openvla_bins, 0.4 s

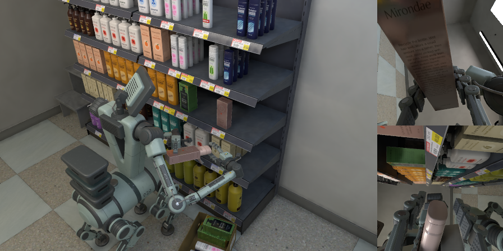R 129 135 1769, -47 -37 80, -3 91 41, 56. L -70 160 1699, 1 42 -91, 1 -91 -42, 43. Camera 1856, -4 -82 -58

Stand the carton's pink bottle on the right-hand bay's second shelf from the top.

113 130 123 130 128 128 123 128 128 128 128 128 128 75
